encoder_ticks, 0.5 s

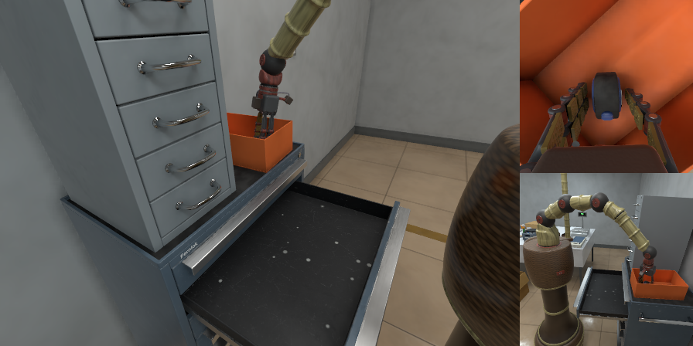R joints -28 59 15 59 18 45 -84, 691 415 244, -4 22 -97, 99 17 0, 60. Torso joints 461. Camera -155 561 606, 86 -14 -49, -19 -98 -6
1733,2721,2216,2715,2249,2555,1090,60,461

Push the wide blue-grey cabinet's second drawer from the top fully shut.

1733,2657,2209,2747,2238,2592,1106,60,461
